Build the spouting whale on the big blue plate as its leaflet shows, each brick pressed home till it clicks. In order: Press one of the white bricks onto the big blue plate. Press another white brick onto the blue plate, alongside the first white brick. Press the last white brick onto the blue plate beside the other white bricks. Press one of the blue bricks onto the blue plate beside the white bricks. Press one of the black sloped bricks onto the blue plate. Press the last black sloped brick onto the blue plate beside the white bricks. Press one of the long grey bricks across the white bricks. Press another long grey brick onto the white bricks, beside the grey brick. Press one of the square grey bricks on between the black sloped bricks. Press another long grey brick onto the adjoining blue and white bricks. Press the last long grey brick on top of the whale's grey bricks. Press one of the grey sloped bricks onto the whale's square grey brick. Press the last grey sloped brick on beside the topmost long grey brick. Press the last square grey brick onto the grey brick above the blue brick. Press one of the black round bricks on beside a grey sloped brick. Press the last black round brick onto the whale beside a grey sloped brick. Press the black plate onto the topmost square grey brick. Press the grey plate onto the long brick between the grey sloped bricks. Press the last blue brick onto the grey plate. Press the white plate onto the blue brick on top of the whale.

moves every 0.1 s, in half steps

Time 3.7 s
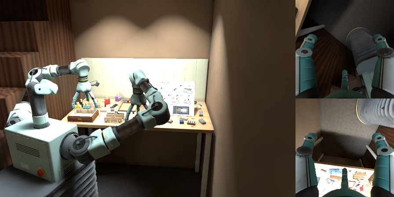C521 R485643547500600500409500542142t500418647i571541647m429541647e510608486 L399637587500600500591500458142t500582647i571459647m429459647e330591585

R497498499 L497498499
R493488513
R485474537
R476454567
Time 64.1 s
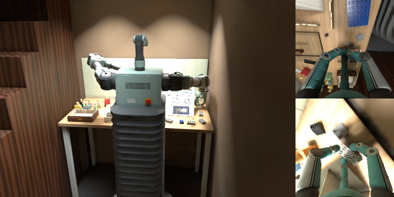C521 R614698739496596527514528405032t500478646i522510646m477511646e598621657 L461666684500600500544500410000t500507646i506495647m493495646e394584682

R497474495i494499498
hold
hold
hold
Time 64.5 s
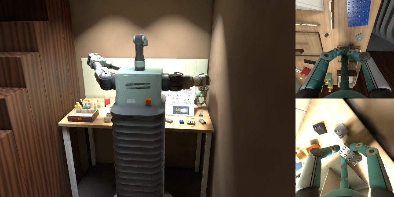C521 R614695739496596527514527405032t500478646i522510646m477511646e600619656 L461666684500600500544500410000t500507646i506495647m493495646e394584682

Rt500501499
hold
R492480502i494500498 L481498494
R482452514 L452498489
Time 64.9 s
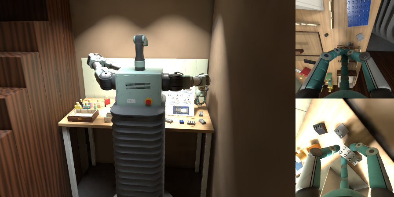C521 R614695740496596527514527405032t500478645i522511646m477511646e600619656 L460666683500600500544500410000t500507646i506495647m493495646e394584681

R473412525 L411498481
R467374533 L374498475
R469348532 L354498470
R473334530 L356498471
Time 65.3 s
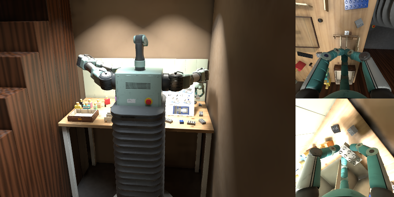C521 R609676745496596527514528405032t500478645i522511646m477511646e598610659 L441665680501600500544500410000t500507646i506495647m493495646e377585671

R473328525 L378498473
R471328522m507498498 L406498479
R455334512 L436498486
R432344499 L464498492
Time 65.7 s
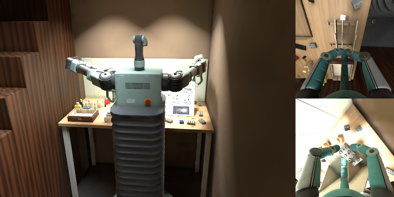C521 R604648749496596527514528405032t500478645i522511646m478511646e592595663 L426666677501600500544500410000t500507646i506495647m493495646e362587656

R406366484
R386392467
R372422454
R357446441
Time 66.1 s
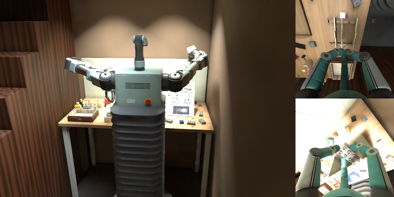C521 R585631745497596527514528405032t500478645i522511646m478511646e595582659 L425666677501600500544500410000t500507646i506495647m493495646e360587654

R347464435
R342476431
R341484427
R341488427
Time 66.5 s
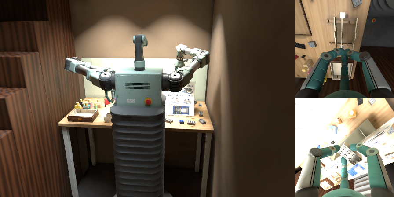C521 R560628734497596528514528405032t500478645i522511646m478511646e597577656 L425666677500600500544500410000t500507646i506495647m493495646e360587655

R340490426m507498497
R340492426
R341496425i495499498
R343504424
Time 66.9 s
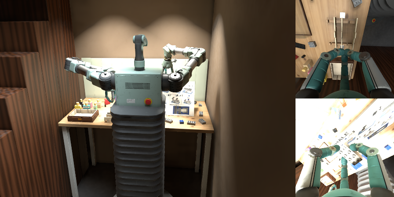C521 R534627723497596528514528405032t500478645i522511646m478511646e590574659 L425666677500600500544500410000t500507646i506495647m493495646e360587655

R348518424
R353536421m506499498
R362558421i494499499
R378584421
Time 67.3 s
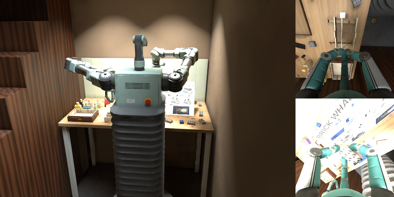C521 R510633711497596527514528405032t500478645i522511646m478511646e579574666 L424666677500600500544500410000t500507646i506495647m493495646e360587655

R396606426
R414626430
R430634435
R444630444m506498498
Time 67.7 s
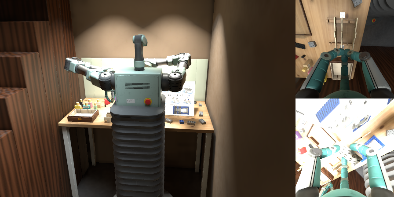C521 R497651701497596527514528405032t500478645i522511647m478511646e567584674 L424666677500600500544500410000t500507646i506495647m493495646e361587655

R462612457
R485582485
R505550504
R511524512
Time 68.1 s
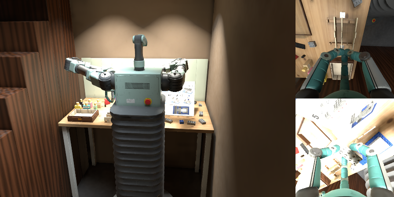C521 R492667697497596527514527405032t500478645i522511647m478511646e563595677 L424666677501600500544500410000t500507646i506495647m493495646e361587655

Ri493499498
hold
hold
hold
hold
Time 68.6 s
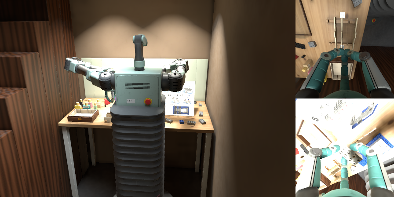C521 R493668698497596527514527405032t500478645i522510646m478511646e563596677 L425666677500600500544500410000t500507646i506495647m493495646e361587655

hold
R506498499 L504496498
hold
R506500499 L504496498
hold
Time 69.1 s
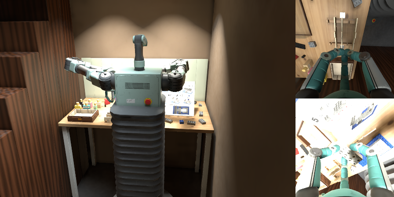C521 R493668698497596527514527405032t500478645i522510646m478511646e564596677 L425665677500600500544500410000t500507646i506495647m493495646e361587655

hold
hold
B500500499
B494504493
B484513482
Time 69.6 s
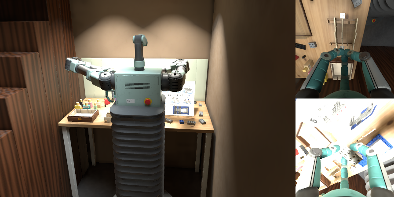C521 R494669698497596527513527405032t500478645i522510646m478511646e564596676 L425666677500600500543500409000t500507646i506495647m493495646e361587655

B472523468
B463532456
B456538448
B454541445
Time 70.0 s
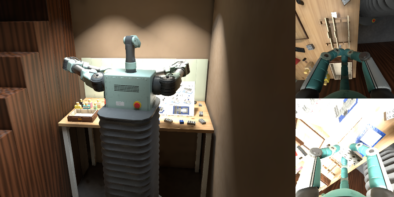C521 R494668684500596528503528404032t500478645i522510646m478511646e560595654 L423665670500600500533500405000t500507646i506495647m493495646e356587656

R498498501 B455539446
B461534452
Rt500500501 B469526462
B480517476
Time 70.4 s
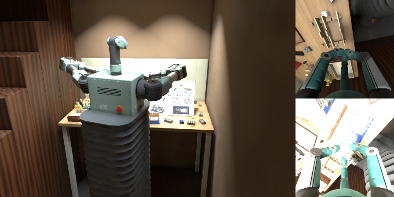C521 R489668666504596527489528405032t500477646i522510646m478511646e553596628 L417665664501600500518500402000t500507646i506495647m493495646e351587660

hold
Rt500501499i494499498m505498499
hold
Rm506498498
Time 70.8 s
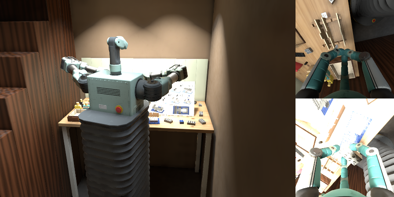C521 R491669666504596527488527405032t500477645i522510646m477511646e553596625 L419666664500600500518500402000t500507646i506495647m493495646e351587660

hold
hold
hold
Rm506499498
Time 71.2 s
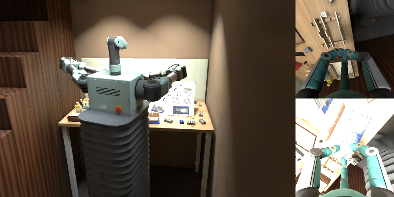C521 R489668665504596527488528405032t500477645i522510646m478511646e552596626 L417665663501600500518500402000t500507646i506495647m493495646e350587660

hold
hold
hold
hold
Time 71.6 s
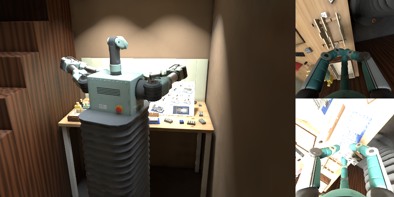C521 R490668666504596527488527405032t500477645i522510646m478511646e552596625 L418665664500600500518500402000t500507646i506495647m493495646e350587660

hold
R499524498500484500500
R502548499500464500500
R504562500500428500500
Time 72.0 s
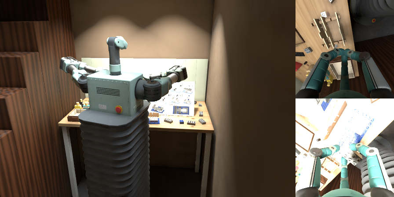C521 R490673666501596527499527404032t500477645i522510646m478511646e552598625 L418665664501600500518500402000t500507646i506495647m493495646e350587660

R504554500500398500500
R503544501501376502500m507498498
R502536499501370502500
R502532499501372502500e517502489 Le501500502
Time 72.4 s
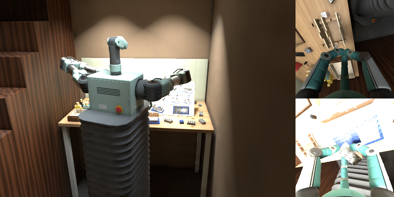C521 R490680666486596523551527418032t500477645i522510646m478511646e558602622 L418665664500600500518500402000t500507646i506495647m493495646e350587660

R503528501501378502500e504496498 Le501500502
R502526504503382501500
R500528504501382502500
R499532503501388502500
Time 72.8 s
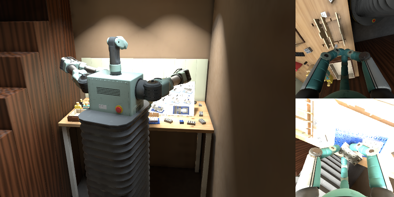C521 R489686666474596507593527476032t500477645i522510646m478511646e558602622 L418665664500600500518500402000t500507646i506495647m493495646e350587660

R498538501501404502500
R500540500501426502500
R499530498503452501500t500500501
R501518497502472499500
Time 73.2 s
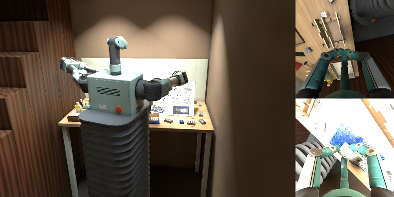C521 R489692667472596496595528514032t500477646i522510646m478511646e554606625 L418665664500600500518500402000t500507646i506495647m493495646e350587660

hold
Rt500501499m506499498
R501498497
hold
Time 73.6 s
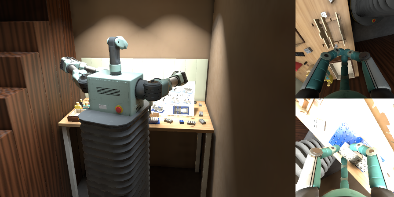C521 R489692666473596495595527517032t500477645i522510646m478511646e553607625 L418665664500600500518500402000t500507646i506495647m493495646e350587660

Rm506498498
hold
R501498497
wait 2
R497502499500506500500
R496508500500510500500
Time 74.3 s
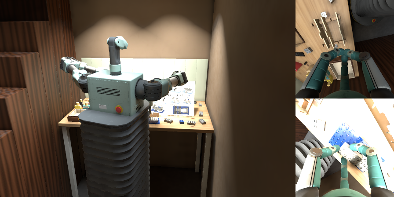C521 R489693667473596495595527517032t500477645i522510646m478511646e553607625 L418665664500600500518500402000t500507646i506495647m493495646e350587660

R496516500500510500500
R499522498
R501524497
R501522497
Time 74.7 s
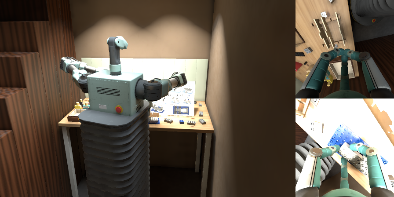C521 R488696667473596496595527513032t500477645i522510646m478511646e552609626 L418665664500600500518500402000t500507646i506495647m493495646e350587660

R501518497
R503514496
R503510496
R504508495
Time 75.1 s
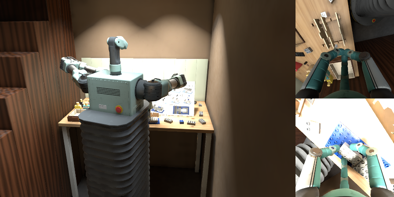C521 R489699667473596496595527513032t500477645i522510646m478511646e551612626 L418665664500600500518500402000t500507646i506495647m493495646e350587660

hold
R504500495m506499498
R503498494
hold
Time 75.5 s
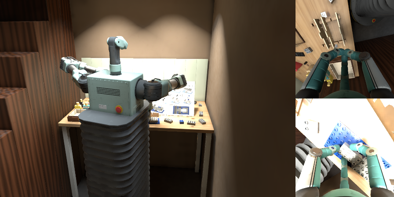C521 R489700667473596496595527513032t500477645i522510646m478511646e552612625 L418665664500600500518500402000t500507646i506495647m493495646e350587660

R503498496
R500498500
R500498504
R500498504
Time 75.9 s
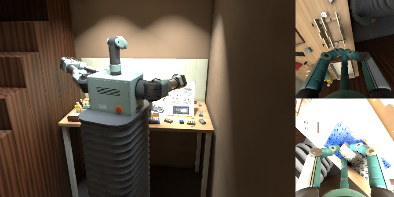C521 R489700667473596496595527513032t500477645i522510646m478511646e552612625 L418665664500600500518500402000t500507646i506495647m493495646e350587660

R500498500
R500498496
hold
R502498495
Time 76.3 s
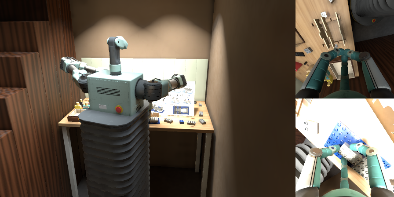C521 R489700667473596496595527513032t500477645i522510646m478511646e552612626 L418665664500600500518500402000t500507646i506495647m493495646e350587660

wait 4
R501496497i497500499m503499499
R501494497i499500500m501500500
Rt500498500i501501500m499501500
R501490497t500497500i502501500m498501500
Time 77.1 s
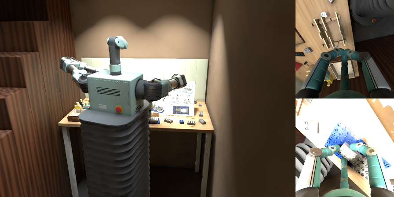C521 R489700667473596496595527513034t500476645i523511647m477512646e552612625 L418665664500600500518500402000t500507646i506495647m493495646e350587660

R501484497
R501474497
R500468496i501501500
R500464496t500498501i501502500m500501500
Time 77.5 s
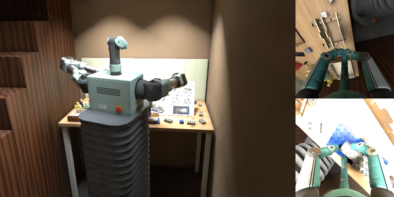C521 R489696667473596496595527513037t500474645i525512646m476512646e552610625 L418665664500600500518500402000t500507646i506495647m493495646e350587660

R501472497i500502500
Rt500498501i500502500m500502500
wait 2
Rt500499500
hold
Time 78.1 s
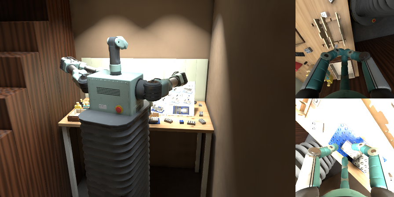C521 R489693667473596496595527513040t500472646i525514647m476514646e553608625 L418665664500600500518500402000t500507646i506495647m493495646e350587660

R503498496501500497500t500505500i496498500m503498500 Lt500497499
R503498496502500495500t500505500
R505498497502500490500t500505500i496498500m503498500 Lt500497498
R505498497502500487500t500505500i496498500m504498500
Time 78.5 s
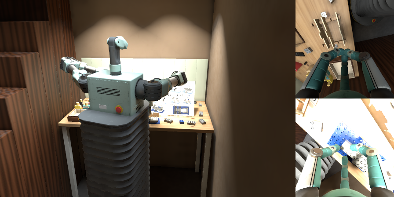C521 R490694667476597497596524513031t500477646i521512647m479512646e552607626 L418665664500600500518500402000t500507646i506495647m493495646e350587660

R505498497502500486500t500505500i496498500
R505498497502500486500t500505500i496498500m504498500
R505500497502500486500t500505500i496498500m504498500
R505500497502500486500t500505500i496498500m504498500
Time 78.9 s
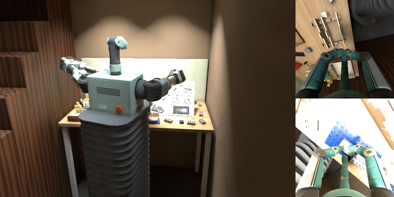C521 R491694667483599498598517513022t500483647i517510647m483510646e549604627 L418665664500600500518500402000t500507646i506495647m493496646e350587660

R505500497502500486500t500505500i496497500m504498500
R505498497502500486500t500505500i495497500m504498500
R505500497502500486500t500505500i495497500m504498500
R505498497502500487500t500505500i495497500m504498500
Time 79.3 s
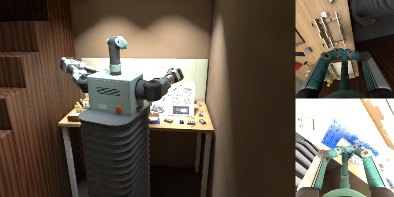C521 R492694667492600498599508513008t500490647i511506647m488508646e546602629 L418665664500600500518500402000t500507646i506495647m493496646e350587660

R505500497502500487500t500505500i495497500m504497500
R508500498502500486500t500505500i495497500m504497500
R505504497502500487500i495497500m504497500
R503510496m504497500
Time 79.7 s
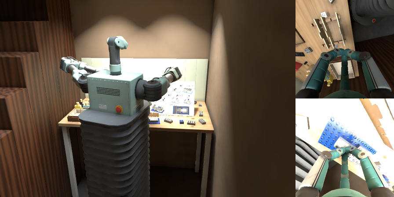C521 R493695667499600500599501513001t500494648i507504648m491505647e543600631 L418665664500600500518500402000t500507646i506495647m493496646e350587660

R501518497m505497499
R501524497t500504498i494496497m503498498
R502530495t500506497i493495496m505497497
R502536495t500516491i481488487m517490488
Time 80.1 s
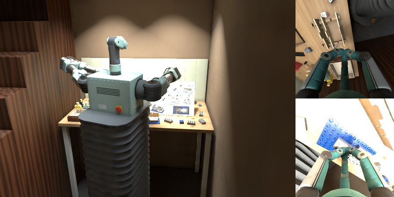C521 R493696668500600501599500513000t500494647i506505648m492505647e542601631 L418665663501600500518500402000t500507646i506495647m493496646e350587660

R503540492t500525483i470481473m529483475
R503538494t500529479i466478466m534480468
R506538495t500527480
hold
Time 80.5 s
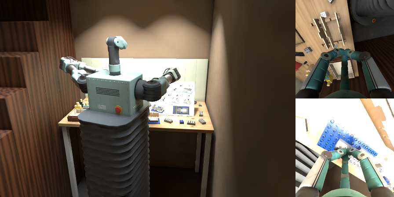C521 R492697668500600501599500513000t500498645i503506646m493505646e541602631 L417665663501600500518500402000t500507646i506495647m493496646e351587660

R508528494
R508514494
R508496494
R508476494
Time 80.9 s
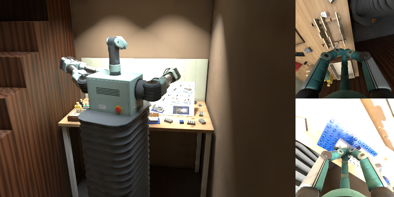C521 R492697668500600500599500513000t500497645i503506647m493504646e541602631 L418666664500600500518500402000t500507646i506495647m493496646e351587660

R508466494
R502466495 Lt500496499
hold
hold
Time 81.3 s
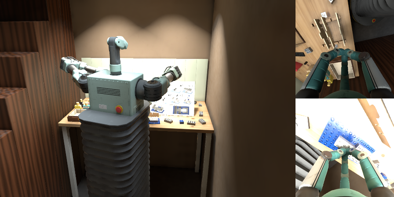C521 R493693667500600500599500513000t500497646i504505647m493504646e542599631 L418665664500600500518500402000t500507646i506495647m493496646e350587660

hold
hold
hold
Rt500525482i469479470m530482472
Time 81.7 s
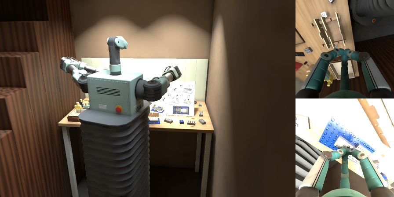C521 R493693667500600500599500513000t500497646i504506647m493504646e542599631 L418665664500600500518500402000t500506647i506495647m493495646e350587660

Rt500519487i475483478m524486480 B500501498
Rt500512492i482488487m517491488 B500503492
Rt500506496i490493493m509496494 B500505482
Rt500501499i497497498m502500499 B500508471
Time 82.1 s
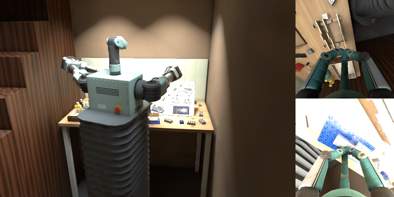C521 R494693667500600500599500511000t500495646i504505647m493504646e543599629 L419665665500600500515500401000t500506647i506495647m493495646e352587662

R501498497m503500498 B500512462
Rt500502498m503499498 B500515453
Rt500502498 B500517445
B500519437
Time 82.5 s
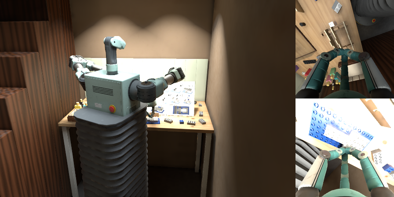C521 R504693662500600500600500496000t500494646i505505647m492505646e546599619 L429665671500600500500500400000t500506647i506495647m493495646e360587676

B501521431
B501523425
B501524421
B501525417
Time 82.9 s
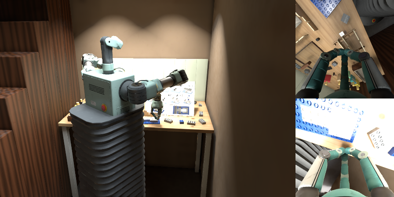C521 R517693652500600500597500474000t500493646i505505647m492505646e548599602 L446665677500600500479500402000t500506647i506495647m493495646e379587697

Rm504499499 B501526415
Lt500497498 B501527414
B501526414
B502526415
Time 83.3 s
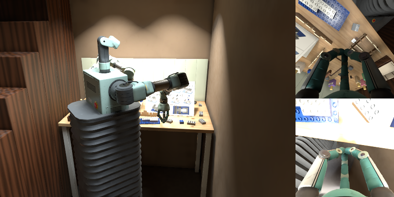C521 R526693640500600500589500454000t500493646i505505647m492505647e546599582 L463665680500600500458500409000t500507646i506495647m493495646e405587715

B502525417
Rm505499498 B501524421
B501522426
B500521432
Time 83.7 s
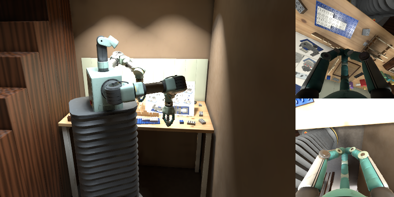C521 R535693624500600500575500433000t500493646i505505647m492505647e541599564 L483665678500600500437500422000t500507646i506495647m493495646e433587726

B500519439
B500516446
B501514455
B500511464
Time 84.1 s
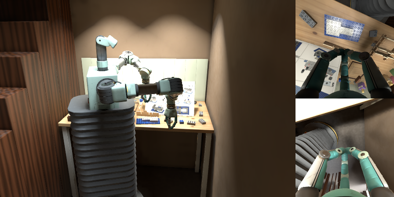C521 R538693613500600500564500423000t500493646i505505647m492505647e534599552 L495665675500600500426500432000t500507646i506495647m493495646e454587729

B500508473
B500505483
B500503492
Li495503497
